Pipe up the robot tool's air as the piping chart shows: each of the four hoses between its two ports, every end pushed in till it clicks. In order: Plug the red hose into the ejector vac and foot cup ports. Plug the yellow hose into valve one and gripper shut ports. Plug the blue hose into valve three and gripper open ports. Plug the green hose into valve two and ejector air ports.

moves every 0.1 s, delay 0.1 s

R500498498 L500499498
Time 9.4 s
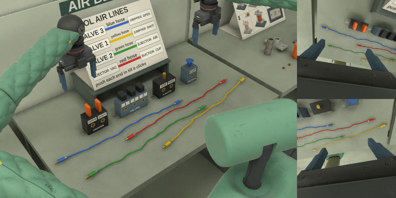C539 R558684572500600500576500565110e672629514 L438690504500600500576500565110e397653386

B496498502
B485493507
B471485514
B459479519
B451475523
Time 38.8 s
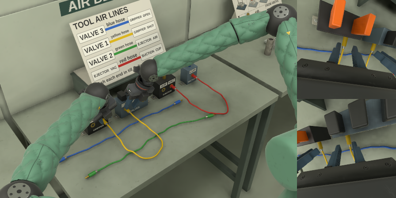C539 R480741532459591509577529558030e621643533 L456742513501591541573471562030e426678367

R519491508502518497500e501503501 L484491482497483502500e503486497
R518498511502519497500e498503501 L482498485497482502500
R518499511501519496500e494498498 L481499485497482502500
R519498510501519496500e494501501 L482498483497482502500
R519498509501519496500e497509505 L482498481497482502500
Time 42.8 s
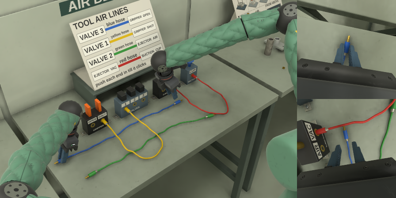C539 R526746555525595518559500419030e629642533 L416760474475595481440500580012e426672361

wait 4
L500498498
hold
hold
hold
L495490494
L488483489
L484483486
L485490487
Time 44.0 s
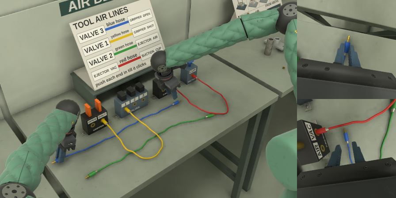C539 R526746555525595518559500419030e629642533 L413756471475595481440500580012e425670357

L490495491
hold
L500499499
hold
hold
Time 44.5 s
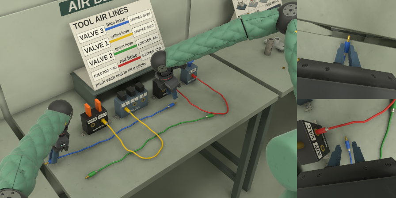C539 R526746555525595518559500419030e629642533 L409755468475595481440500580012e425670355

R498514497500499500500
R496529497500498500500
R497535497500498500500
R499527499
R501515498
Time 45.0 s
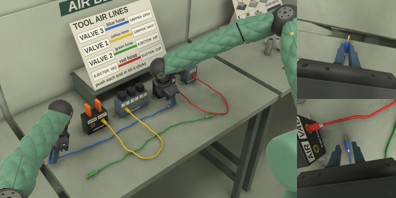C539 R525756555525595519561500420030e625645535 L409755468475595481440500580012e425670355

hold
hold
R500498499500500500470
hold
hold
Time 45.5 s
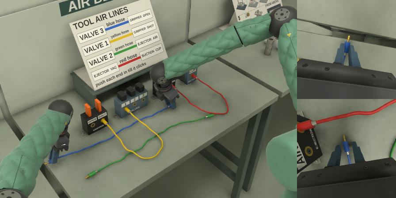C539 R525760554524595519561500421030e624647535 L409754468475595481440500580012e425670355

hold
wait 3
R501498499
R501497498
hold
hold
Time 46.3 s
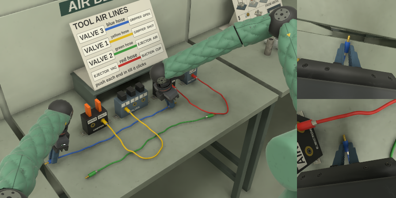C539 R525760554524595519561500421012e624647535 L409755468475595481440500580012e425670355

hold
R501480498e498500500 L503484496e502496504
R501462496e503492496 L508470493e503488499
R500448494501496500500e505486493 L514458492501503500500e504484496
R498448492500492500500 L517459494500507499500
R494459492500487500500 L518468502500513499500
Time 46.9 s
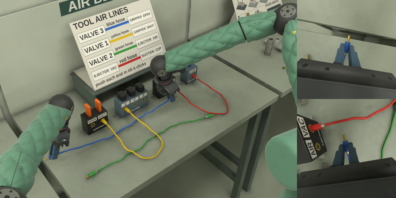C539 R525745553523595520564501423012e630640532 L413743466474595483443499582012e426662351

R491474493500482500500 L518480509500517500500
R490487494500480499500 L518491513500519500500
R490492494500479500500 L518494514500520500500
R491496494500480500500 L517496514500520500500
R492497493500480500500 L518497514500520500500e502502513
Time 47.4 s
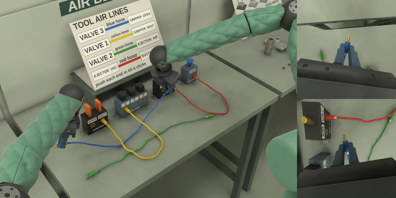C539 R521735550516595526585500447012e631638531 L422735472471595491471500596012e427660352

R491498493500480500500 L518498514500520500500
R491499493500480501500e495510505 L517499514500519500500
R490500494500480500500e496511506 L517500515501519500500
R490499494500479500500 L517500515501520500500
R490498493500479500500 L517500514501520500500
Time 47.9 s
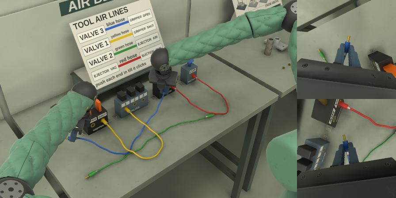C539 R516736547506595530598500480012e632640532 L431735480469595502505500600012e428660356

R491499492500480501500 L517500513500519499500
R491500492500480501500 L518499515500520499500
R490499493500479500500 L518499515500520500500
R490499493500479500500 L518500515501520500500e502506514
R490500492500480500500 L518500514501520500500
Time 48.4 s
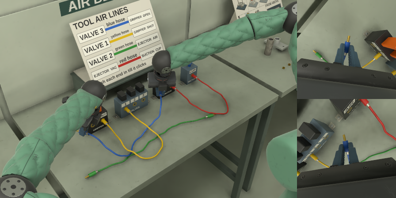C539 R511736545495595530599500517012e634642533 L440736488472595512539500592012e428662359

R491501492500480500500 L518500514501519500500
R491501493500481500500e494512506 L517501514500518500500
R490502493500481500500e494514507 L516503514500518500500
R490506494500482500500 L515507514500518500500
R490514496500484500500 L512514514501516500500
